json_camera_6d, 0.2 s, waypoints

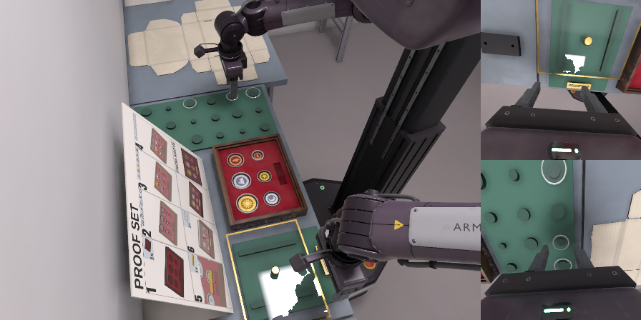R -26 -225 1107, 1 59 81, -23 -79 57, 49. L 180 231 723, 1 58 81, -23 -79 57, 81. Base. Camera 822, -1 -58 -81
{"right": {"position": [-0.026, -0.225, 1.107], "rotation": [-0.974, 0.191, -0.124, -0.228, -0.788, 0.572], "gripper": 0.049}, "left": {"position": [0.180, 0.231, 0.723], "rotation": [-0.974, 0.189, -0.126, -0.227, -0.792, 0.567], "gripper": 0.081}, "base": [0.000, 0.000, 0.000]}

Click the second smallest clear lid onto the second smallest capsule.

{"right": {"position": [-0.026, -0.223, 1.112], "rotation": [-0.974, 0.190, -0.125, -0.227, -0.790, 0.569], "gripper": 0.049}, "left": {"position": [0.180, 0.232, 0.723], "rotation": [-0.974, 0.188, -0.127, -0.227, -0.792, 0.567], "gripper": 0.081}, "base": [0.000, 0.000, 0.000]}
